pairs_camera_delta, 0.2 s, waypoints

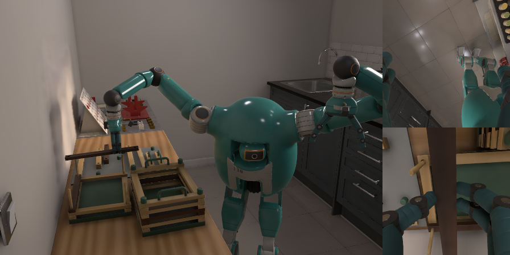R -335 98 1521, 2 95 31, 23 30 -93, 20, tips 0 -19 144, 12 18 146, -12 18 146. L 467 43 1079, 2 95 31, -95 -8 30, 126, tips 0 75 145, 12 -74 147, -12 -74 147. Base. Camera 1552, -2 -95 -31

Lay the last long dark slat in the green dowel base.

R: position x=+7 y=+1 z=-4 rotation rx=-0.7 ry=-8.5 rz=-2.8 grip=-15 thumb thumb_x=+0 thumb_y=+28 thumb_z=-14 index index_x=+0 index_y=-22 index_z=-9 middle middle_x=+0 middle_y=-22 middle_z=-9 | L: position x=+0 y=+0 z=+0 | base forward=+0 left=+0 turn_left=+0.0
